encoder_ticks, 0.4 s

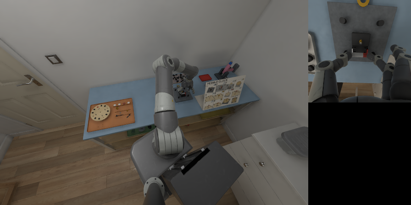R joints 28 72 -49 80 42 65 1, 401 -539 82, 0 0 -100, -35 -94 0, 42, tips 0 -34 176, 30 95 176, 0 31 178, -30 100 175. Torso joints 883. Base. Head -34 57. Camera -1 117 939, 46 -31 -83, -56 -83 0
2367,2865,1495,2961,2525,2787,2065,42,0,-34,176,30,95,176,0,31,178,-30,100,175,883,0,0,2048,1662,2692

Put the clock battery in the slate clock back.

2367,2870,1498,2963,2532,2776,2063,27,0,-29,174,30,95,176,0,22,175,-30,99,175,883,0,0,2048,1663,2692
